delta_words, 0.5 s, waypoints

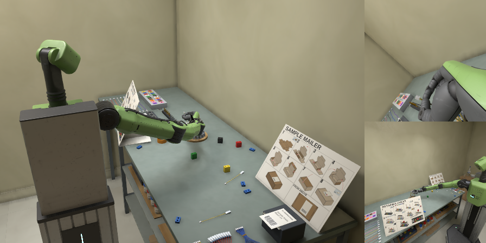R 4 759 1808, -72 15 68, 68 -5 73, 0, tips 18 39 106, 19 51 108, 6 44 70, -10 40 63. Base. Camera 913, 0 41 91, 100 1 0

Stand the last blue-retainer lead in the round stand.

R right 13 up 2 away 6 tipnear 3 cw 4 tipleft 8 open 1t500501499i501498498m500500501r500500500 B500500500
